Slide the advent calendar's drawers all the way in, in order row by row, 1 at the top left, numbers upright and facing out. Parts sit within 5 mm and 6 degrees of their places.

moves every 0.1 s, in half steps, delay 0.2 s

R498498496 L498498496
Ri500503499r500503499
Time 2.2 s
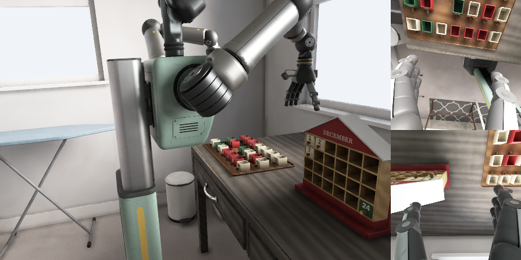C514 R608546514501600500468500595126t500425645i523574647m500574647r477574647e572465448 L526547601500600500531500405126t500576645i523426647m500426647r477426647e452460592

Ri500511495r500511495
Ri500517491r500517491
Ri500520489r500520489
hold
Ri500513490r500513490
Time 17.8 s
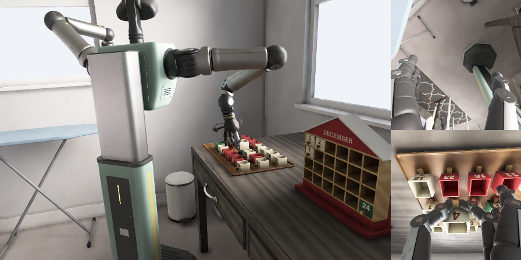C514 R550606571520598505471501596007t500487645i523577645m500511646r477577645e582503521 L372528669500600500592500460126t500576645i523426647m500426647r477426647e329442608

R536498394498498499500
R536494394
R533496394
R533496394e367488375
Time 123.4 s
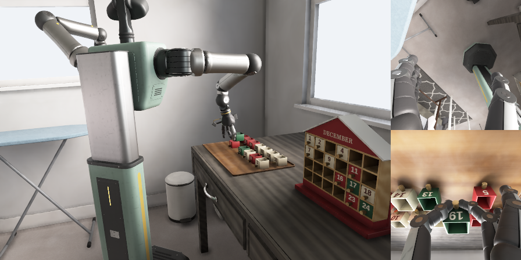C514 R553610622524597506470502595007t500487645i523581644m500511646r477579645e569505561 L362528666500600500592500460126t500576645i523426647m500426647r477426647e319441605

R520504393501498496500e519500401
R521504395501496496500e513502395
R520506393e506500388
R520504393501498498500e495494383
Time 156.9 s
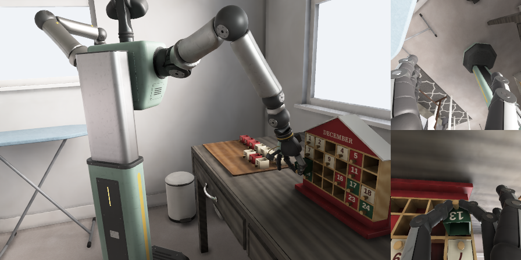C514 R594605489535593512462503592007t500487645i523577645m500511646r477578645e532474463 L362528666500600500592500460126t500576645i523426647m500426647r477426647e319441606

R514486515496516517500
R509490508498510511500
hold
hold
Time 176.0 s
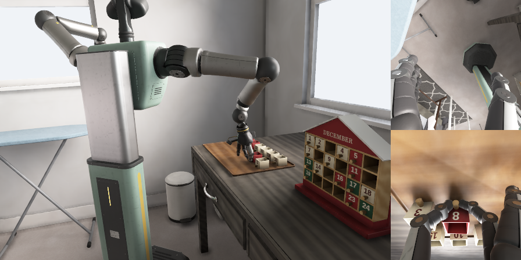C514 R566624577520598504474502597007t500487645i523588640m500511646r477589640e571511516 L362528666500600500592500460126t500576645i523426647m500426647r477426647e319441606

R501436484i500497502r500493504
R505430465
R508440435501496496500i500499500r500496502
R511460410502494494500t500512494m500482492
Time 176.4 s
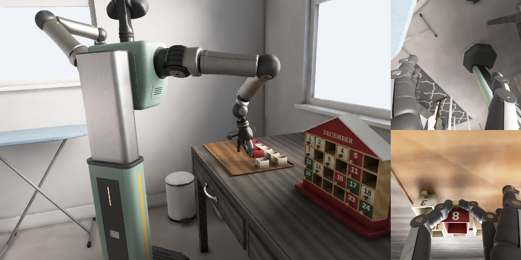C514 R566614575520598504474501597007t500487645i523585643m500511646r477581644e570506509 L363528667500600500592500460126t500576645i523426647m500426647r477426647e319441606

R512474397502494494500t500511495m500484493e455450396
R513480395499494494500t500510496i500497501m500486494r500499500
R513484395501496496500i500496502
R513486395501496496500i500496502
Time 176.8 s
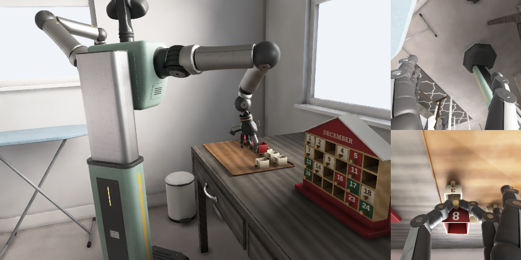C514 R569605555524597506470502595006t500487644i523584643m500512646r477578645e560494487 L362528666500600500592500460126t500576645i523426647m500426647r477426647e319441606

R513484395502494494500i500496502e421446421
R513482393502494494500e413450426
R515482394502494494500e412454437
R515484396502494494500e414460448
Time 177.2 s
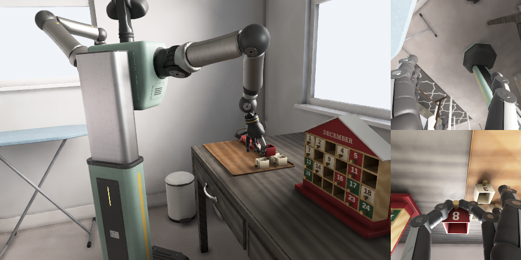C514 R572602533528596507467503594007t500487645i523579645m500512646r477577645e543482469 L363528666500600500592500460126t500576645i523426647m500426647r477426647e319441606

R517484393502496494500e416464457
R519484394502496494500e422468466
R521484395501496496500e440462481
R522484397501494496500e471446507
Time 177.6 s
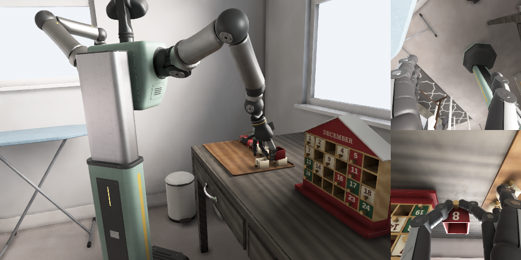C514 R577599510532594509464503593007t500487645i523578645m500512646r477577645e525474459 L362528666500600500592500460126t500576645i523426647m500426647r477426647e320441606

R524484398502494494500e496436527
R526486399502496494500e513444533
R527486412501496496500e522462532
R530488428501496496500e527478528
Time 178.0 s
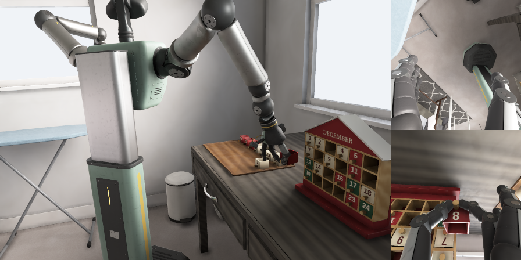C514 R582596488535593512460503592007t500487645i523578645m500512646r477577645e523462463 L362528666500600500592500460126t500576645i523426647m500426647r477426647e319441606

R533492455501498496500e524494519
R534496482
R522498496
hold
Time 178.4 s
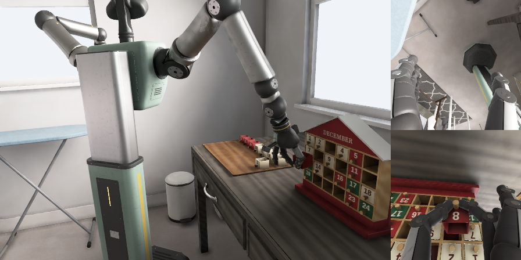C514 R589594475537592513458504591007t500487645i523578645m500512646r477577645e528460467 L362528666500600500592500460126t500576645i523426647m500426647r477426647e320441606

hold
hold
hold
R509494504498500496500
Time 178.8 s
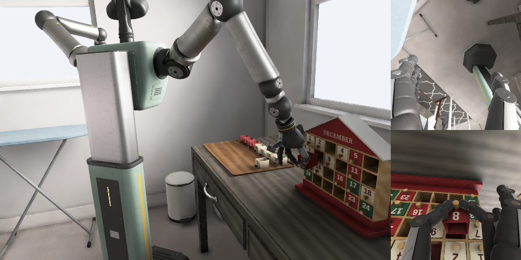C514 R591594475537592513458504591007t500487645i523578645m500512646r477577645e528460467 L363528666500600500592500460126t500576645i523426647m500426647r477426647e320441606

R520488506
R520492506498500496500
R517498504
R511504498
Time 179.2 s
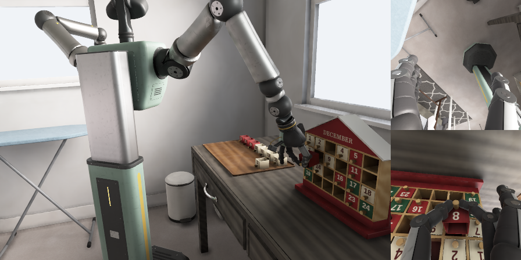C514 R593593476539591512459506591007t500487645i523578645m500512646r477577645e529460468 L362528666500600500592500460126t500576645i523426647m500426647r477426647e320441606

R507508490
R505504493501500503500
R506498502499502504500
R509492511496510509500
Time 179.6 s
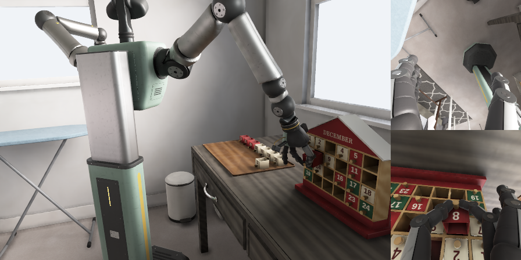C514 R596594475539591511459507591007t500487645i523578645m500512646r477577645e530461468 L363528666500600500592500460126t500576645i523426647m500426647r477426647e320441606

R510488517494516513500
R512484518494518515500
R513486516494516515500
R509490508498510511500
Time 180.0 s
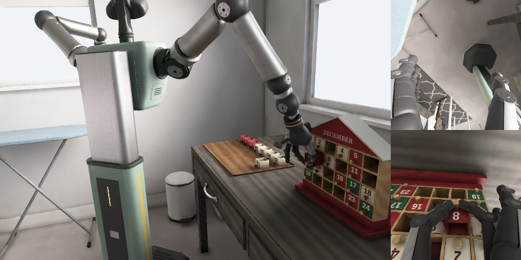C514 R598592477534594507464506593007t500487645i523578645m500512646r477577645e533460471 L362528666500600500592500460126t500576645i523426647m500426647r477426647e320441606

hold
R498498499500500500500
hold
R497498501501498498500t500508497m500489496
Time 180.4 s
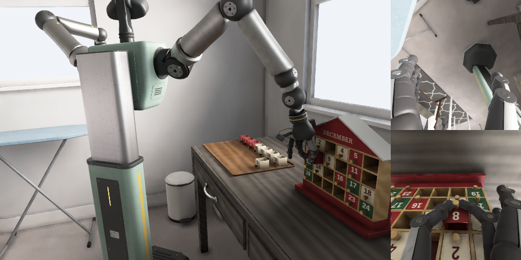C514 R600590479527596502471506596007t500487645i523578645m500512646r477577645e537459474 L363528666500600500592500460126t500576645i523426647m500426647r477426647e320441606

R503498502506494492500t500503499m500496499
R509500501510492482500t500499500m500501500
R513500502513488477500
R512500503514486476500t500499500
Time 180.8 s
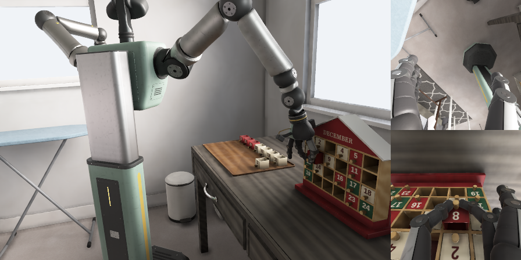C514 R601591480531595506468505595008t500487645i523578645m500512646r477577645e534460472 L363528666500600500592500460126t500576645i523426647m500426647r477426647e320441606

R512500503515486474500t500499500m500500499
R512500503514486473500t500497500m500503500
R511500502513486475500t500496500m500504500
R506500502512488479500t500496499m500503500
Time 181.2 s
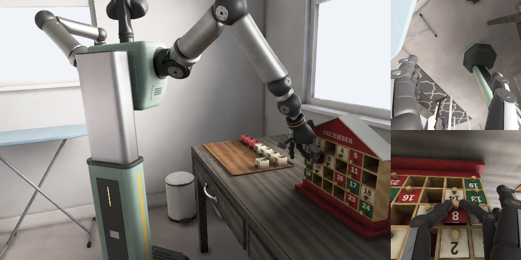C514 R604591480547586519460501592011t500485645i523578645m500513646r477577645e529465465 L362528666500600500592500460126t500576645i523426647m500426647r477426647e320441606

R503500499509494487500m500501500
R501500498503498495500i500507496r500507497
Rt500499500i500514492m500501500r500515492
Ri500514492r500517491
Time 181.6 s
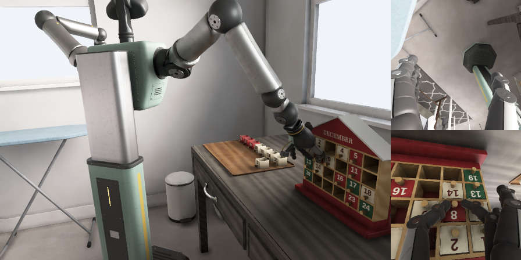C514 R606591481556578529454500589018t500481644i523578645m500516646r477578645e526470461 L362528666500600500592500460126t500576645i523426647m500426647r477426647e320441606

Ri500513492r500513491
Ri500511492r500510492
R484498499t500496500i500509493m500505500r500508494
R460498495i500507494r500507495
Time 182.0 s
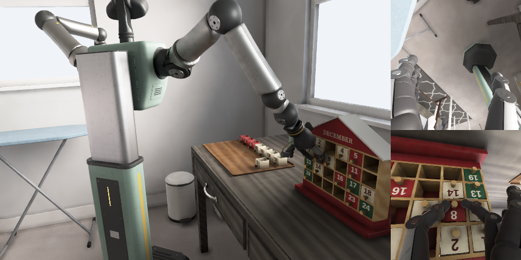C514 R606591481556578528454500589019t500480644i523592638m500517646r477593637e526469462 L363528666500600500592500460126t500576645i523426647m500426647r477426647e320441606

R442502507499500502500t500496500
R435508538495502507500i500503498e508472517
R442514567495506511500r500500499e530470530
R456520589494508513500
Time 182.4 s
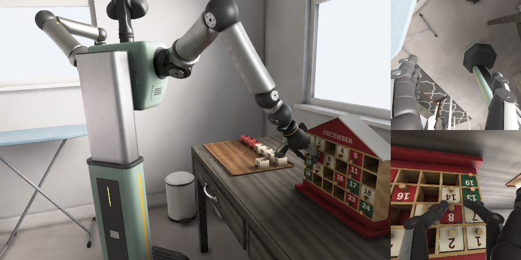C514 R597592482555579528454501589027t500477645i523601630m500522646r477602630e524465462 L362528666500600500592500460126t500576645i523426647m500426647r477426647e320441606

R467522598493508514500r500502498
R468520597493508514500
R467520598494508515500
R467518598494508515500
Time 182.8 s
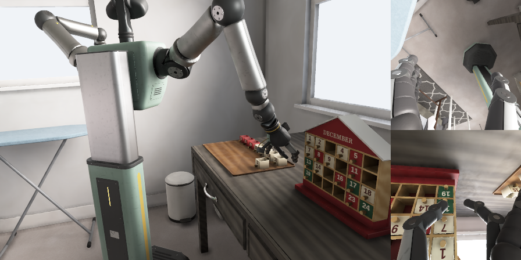C514 R588596501548585520459501591028t500476645i523603629m500522646r477599632e533464469 L362528666500600500592500460126t500576645i523426647m500426647r477426647e320441606

R469518595494508515500
R468520597494508515500
R468520597494508515500
R469518598494508515500
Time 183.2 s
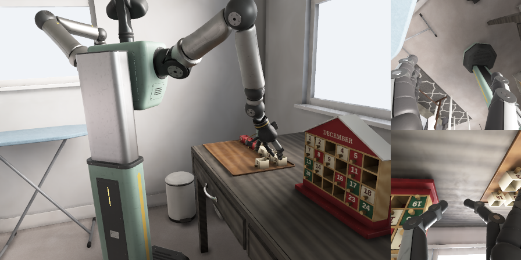C514 R581600519540590515464501593028t500476645i523603629m500522646r477601631e542467474 L362528666500600500592500460126t500576645i523426647m500426647r477426647e320441606

R469518598494508515500
R469520595495508514500
R470522591495508514500
R472526580495508514500
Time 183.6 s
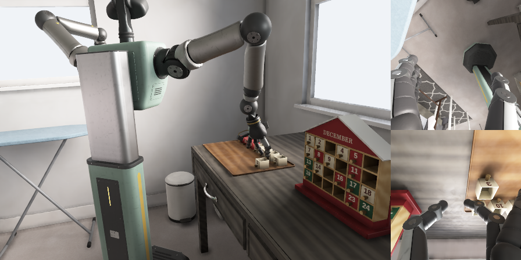C514 R574604541530595509469501595028t500476645i523603629m500522646r477601631e555479484 L363528666500600500592500460126t500576645i523426647m500426647r477426647e320441606

R478534560497506512500
R489540531
R493534510
R497516501
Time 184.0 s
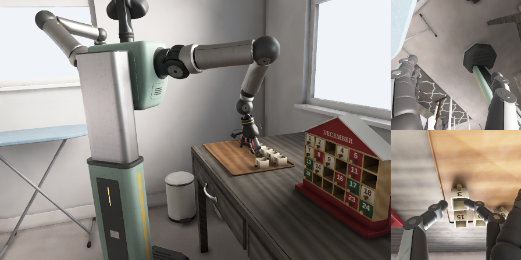C514 R568612559520598504474501597028t500476645i523603629m500522646r477601631e566498498 L363528667500600500592500460126t500576645i523426647m500426647r477426647e319441606

hold
hold
hold
R507528497t500503500m500498500r500502498
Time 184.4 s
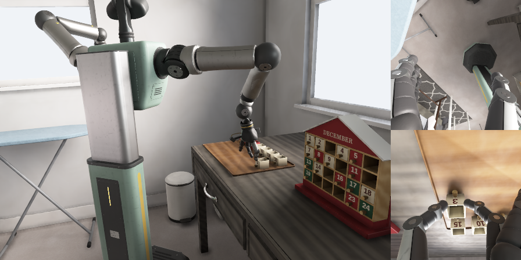C514 R568615560520598504474501597028t500476645i523603629m500522646r477601631e567499499 L362528666500600500592500460126t500576645i523426647m500426647r477426647e319441606

R514556497498500499500t500504500m500496500
R511556498
R506538499t500504500m500496500
R501518498t500504500m500496500
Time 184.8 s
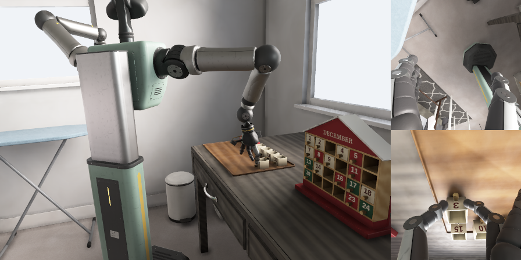C514 R570623560521598503474502597024t500478644i523603629m500520646r477600631e568504502 L362528666500600500592500460126t500576645i523426647m500426647r477426647e319441606

Rt500504500m500496500
Rt500504501m500497501
Rt500504501m500496501
Rt500504500m500496500
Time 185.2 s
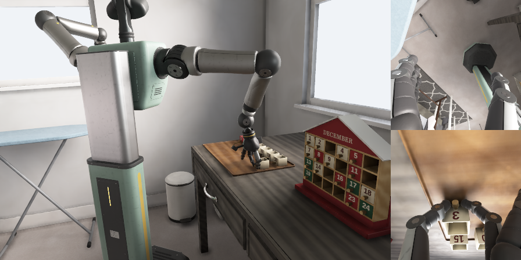C514 R570626560521598503474502597016t500482644i523603629m500516646r477600631e568505503 L362528666500600500592500460126t500576645i523426647m500426647r477426647e319441606

Rt500505500m500495500
Rt500506500m500495500
R499498497t500504499m500494498r500502498
R499492497t500512494i500497502m500481491r500499500
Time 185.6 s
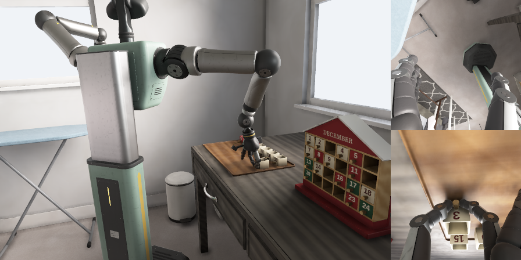C514 R570626560521598503474502597009t500486645i523603629m500513647r477600631e568505503 L362528666500600500592500460126t500576645i523426647m500426647r477426647e319441606

R501484498t500519489i500494505m500469482r500497503
R500484500t500516491i500494505m500475486r500494505
Rt500509496i500494505m500484493r500494505
Rt500508497i500494505m500485494r500494505
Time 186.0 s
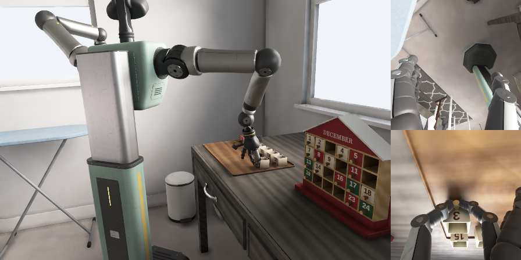C514 R570624560521598503474502597006t500488644i523598633m500512646r477596635e568504502 L363528666500600500592500460126t500576645i523426647m500426647r477426647e319441606

Ri500493505r500495504
R500496500t500509496i500493505
R500478500
R499456497i500495503
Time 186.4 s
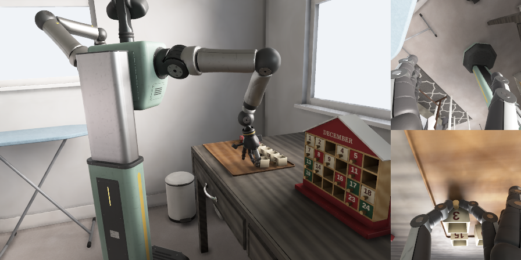C514 R570624560521598503474502597007t500487645i523592638m500512646r477590639e568504502 L363528666500600500592500460126t500576645i523426647m500426647r477426647e319441606

R499436484
R501426467r500499501
R506432438501498498500i500497501e464430436
R507448415502494494500e451420430
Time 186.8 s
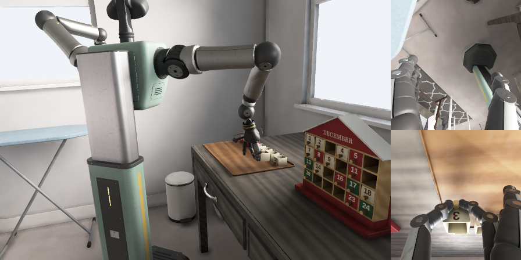C514 R571612557521598503474502597007t500487645i523586642m500512646r477589640e565495496 L363528666500600500592500460126t500576645i523426647m500426647r477426647e319441606

R506462402502494494500i500497502m500485493e443416434
R507468398502494494500i500495502r500501499e437418443
R508472399502494494500e432426446
R511472396502494494500i500498501
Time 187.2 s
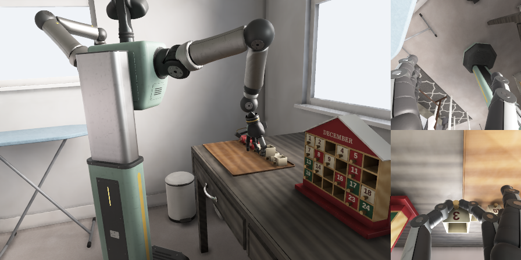C514 R572603540524597505471502596007t500487645i523583643m500512646r477587641e557481485 L362528666500600500592500460126t500576645i523426647m500426647r477426647e319441606

R512472397503496495500i500498501
R513470395503496495500
R515470396502494494500
R517472400502494494500e436466473
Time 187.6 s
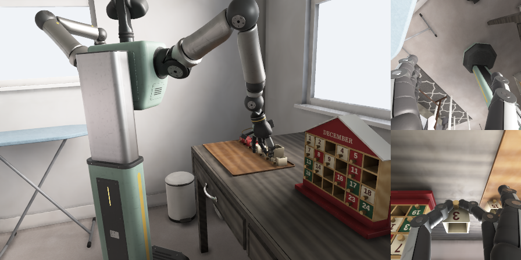C514 R576596515529595508467502594007t500487645i523579645m500512646r477585643e537463472 L363528666500600500592500460126t500576645i523426647m500426647r477426647e320441606

R520472400502494494500e441474477
R523472399502496494500e450476485
R523474402501496496500e477470509
R523474402501494496500e504464529
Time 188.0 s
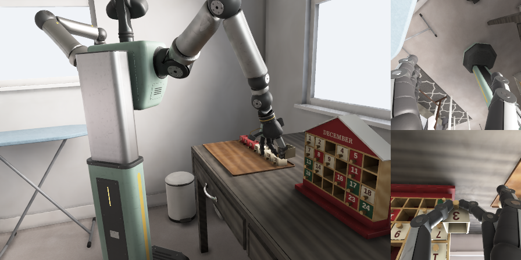C514 R581590493533594511463502593007t500487645i523578645m500512646r477585643e525456468 L362528666500600500592500460126t500576645i523426647m500426647r477426647e319441606

R523472402502494494500e521468536
R524472405502496494500e526480532
R525474413503496495500e515498513
R530478428503496495500
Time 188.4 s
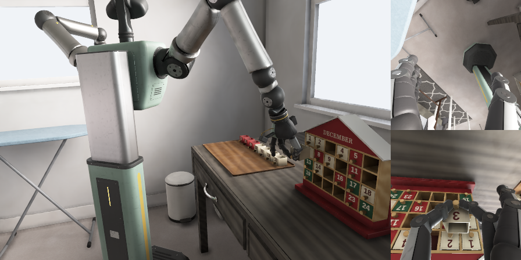C514 R586585472536593513460503592007t500487645i523578645m500512646r477585643e528450474 L362528666500600500592500460126t500576645i523426647m500426647r477426647e319441606

R535486456
R533494484
R523498499
R508498503498500499500
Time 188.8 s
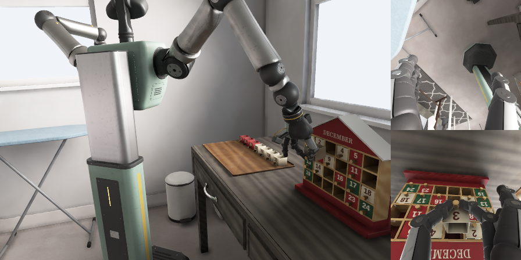C514 R593582462537592515458502591007t500487645i523578645m500512646r477585643e528452473 L362528666500600500592500460126t500576645i523426647m500426647r477426647e320441606

hold
hold
hold
hold
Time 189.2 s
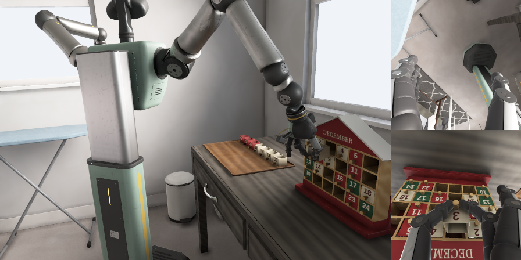C514 R595581462538592515458503591007t500487645i523578645m500512646r477585643e529452474 L363528666500600500592500460126t500576645i523426647m500426647r477426647e320441606

R509494501501500496500
R519490504500500493500
R521492502
R516498501
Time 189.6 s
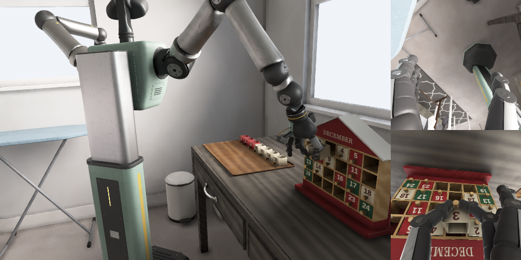C514 R597581462540590515458504591007t500487645i523578645m500512646r477585643e529452473 L363528666500600500592500460126t500576645i523426647m500426647r477426647e320441606

R511506498
R506508492
R505504493499500502500
R506498502498502503500
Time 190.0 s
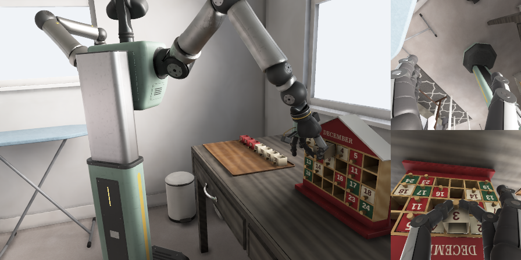C514 R600581462540590515458504591007t500487645i523578645m500512646r477585643e531454473 L363528666500600500592500460126t500576645i523426647m500426647r477426647e320441606

R508492510497508508500
R510488517494516513500
R514486519494518515500
R515486517494516515500
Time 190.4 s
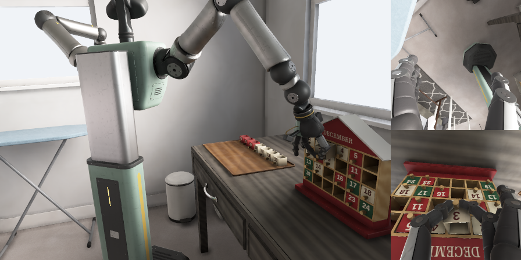C514 R601580463536593510463504593007t500487645i523578645m500512646r477585643e533452477 L362528666500600500592500460126t500576645i523426647m500426647r477426647e320441606

R509490508498510511500
R501496503
hold
hold
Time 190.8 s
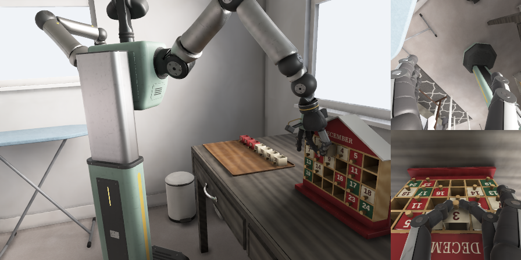C514 R604579466529596505470504595007t500487645i523578645m500512646r477585643e536451481 L363528666500600500592500460126t500576645i523426647m500426647r477426647e320441606

R503498502504496491500t500507497m500489495r500503498
R509498504507490483500t500502499m500496499r500501499
R512500503510488478500t500499500m500501500r500501500
R512500503511488476500
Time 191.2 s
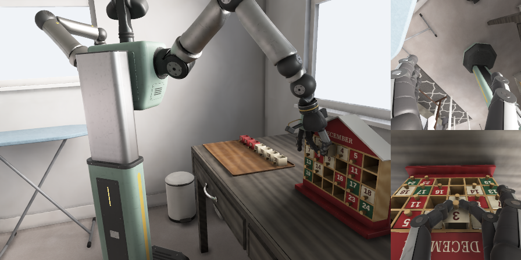C514 R604579466533594508468503595007t500487645i523578645m500512646r477584643e535451480 L363528666500600500592500460126t500576645i523426647m500426647r477426647e320441606

R512500503513488475500t500499500m500501500r500502499
R514500505513486475500t500499500
R511500505513486477500t500496500i500503499m500503500r500503498
R505500503512488479500t500495500m500504500r500502499
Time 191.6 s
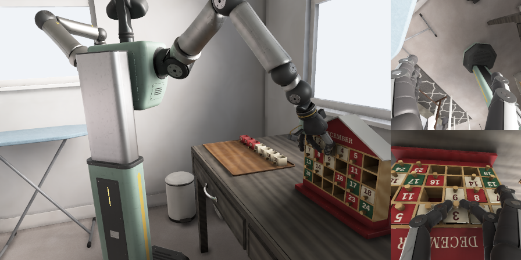C514 R608579467548586519460501592011t500485645i523578645m500514647r477585643e531455473 L362528666500600500592500460126t500576645i523426647m500426647r477426647e320441606

R502500501507494486500t500495500m500503500
Rt500497500i500501499
Rt500499500i500507496r500506496
R499498502i500512493r500508495
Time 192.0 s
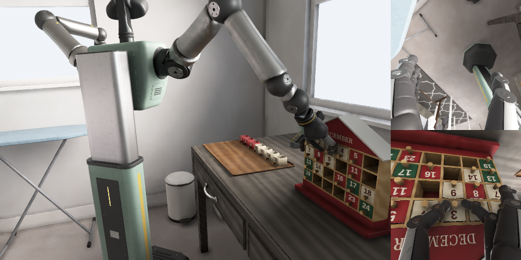C514 R609579468556578529454500589018t500481645i523581644m500517647r477586642e527461466 L362528666500600500592500460126t500576645i523426647m500426647r477426647e320441606

Ri500514492m500501500
Ri500511492r500506496
Rr500505496
R494498498i500502498m500501500r500505496
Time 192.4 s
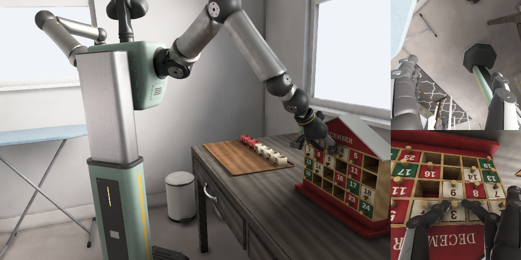C514 R609579468556578528454500589019t500480645i523595636m500517647r477592638e527461466 L363528666500600500592500460126t500576645i523426647m500426647r477426647e320441606

R470500494r500507494
R445500499i500505496r500506495
R435504528499500502500r500505496e495472514
R437510561r500503497e522464535
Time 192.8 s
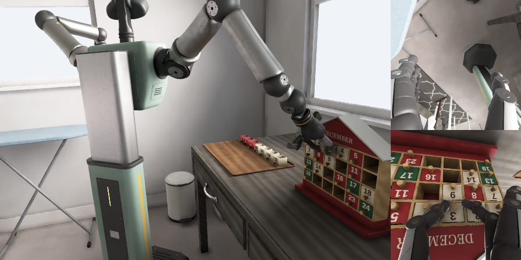C514 R604579468556578528454500589020t500480645i523593637m500518647r477599632e524460465 L363528666500600500592500460126t500576645i523426647m500426647r477426647e320441606

R450514587499502504500e540468547
R461516599499504504500i500504497e535476541
R467516601499504504500r500504497
R468514599499504504500i500504497r500504496
